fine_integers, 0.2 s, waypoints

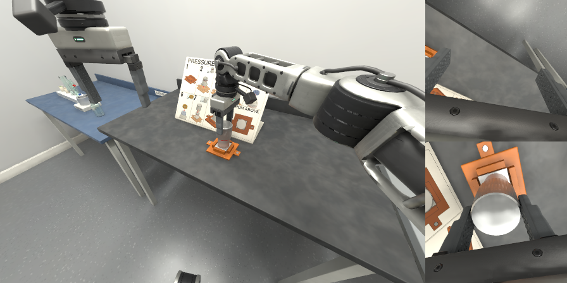R 546 40 107, 0 0 -100, -91 41 0, 56. L 380 260 267, 0 0 -100, 0 100 0, 110. Base. Camera 124 14 395, 75 12 -65, 16 -99 0
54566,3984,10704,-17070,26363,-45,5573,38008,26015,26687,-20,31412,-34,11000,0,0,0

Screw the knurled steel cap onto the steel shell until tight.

54560,3948,10776,-17107,26342,-49,6673,37976,25901,26672,-21,31412,-29,11000,51,7,2
